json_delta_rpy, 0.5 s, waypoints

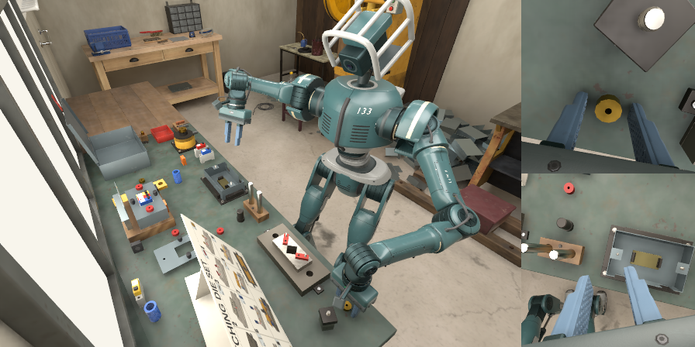R 385 -301 252, 31 6 -95, 16 -99 -1, 34. L 539 281 15, 0 -1 -100, -23 -97 1, 44. Base. Camera 982 382 788, -58 -54 -61, -66 75 -3

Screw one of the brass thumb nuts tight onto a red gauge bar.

{"right": {"position": {"x": 0.0, "y": 0.1, "z": 0.0}}, "left": {"position": {"x": 0.2, "y": 0.1, "z": -0.1}, "rotation": {"roll": -0.2, "pitch": 0.4, "yaw": 0.0}, "grip": 0.03}, "base": {"forward": 0.2, "left": 0.0, "turn_left": 0.0}}
